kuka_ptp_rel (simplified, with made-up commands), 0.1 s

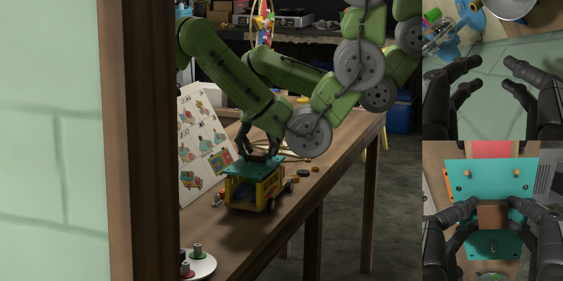R joints -17 -19 40 90 55 -142 -108, 404 -100 133, 0 0 -100, -100 0 0, 34, tips 19 -25 146, 18 25 146, -18 25 146, -18 -25 146. L joints 16 0 21 114 144 110 100, 575 338 320, 68 20 -71, -68 54 -49, 27, tips 18 21 146, 18 -22 147, -18 -22 147, -18 21 147. Torso joints 832. Base. Camera -210 1567 677, 40 -88 -27, -91 -41 -1

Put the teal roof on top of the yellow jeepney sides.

R: PTP_REL {A1 0.04, A2 0.25, A3 -0.76, A4 0.05, A5 -0.68, A6 0.91, A7 -0.72}
R: GRIP(18.9)
L: GRIP(26.3)
